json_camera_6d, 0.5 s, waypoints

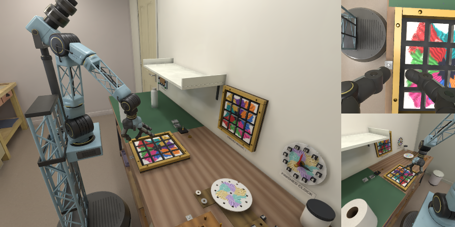R -241 155 1137, -8 77 63, 92 -18 34, 24, tips 0 -25 176, 30 124 158, 0 23 178, -30 123 158. Base. Camera 1734, 1 -91 -42
{"arm": {"position": [-0.241, 0.155, 1.137], "rotation": [-0.378, -0.610, 0.696, 0.922, -0.180, 0.343], "gripper": 0.024, "thumb": [0.000, -0.025, 0.176], "index": [0.030, 0.124, 0.158], "middle": [0.000, 0.023, 0.178], "ring": [-0.030, 0.123, 0.158]}, "base": [0.000, 0.000, 0.000]}

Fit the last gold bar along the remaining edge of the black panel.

{"arm": {"position": [-0.241, 0.148, 1.135], "rotation": [-0.378, -0.613, 0.694, 0.922, -0.178, 0.345], "gripper": 0.024, "thumb": [0.000, -0.025, 0.176], "index": [0.030, 0.125, 0.157], "middle": [0.000, 0.022, 0.178], "ring": [-0.030, 0.125, 0.156]}, "base": [0.000, 0.000, 0.000]}
